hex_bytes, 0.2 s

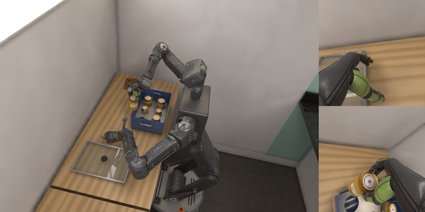R -79 1094 1254, -1 100 1, -59 -2 81, 51, tips 14 14 124, 24 80 125, 6 78 125, -10 43 56, -22 42 51. L -201 1274 1048, 0 86 50, 100 -1 0, 90, tips 15 6 124, 24 -99 126, 6 -99 126, -10 -40 66, -21 -39 59. Base. Camera 1348, 6 68 73, 100 -9 0

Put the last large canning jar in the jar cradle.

68E6EA8728047FC66CA168008008008008008008008008008008008008008008005F27816E37E55138560E0800800800800800800800800800800800800800800800800800800
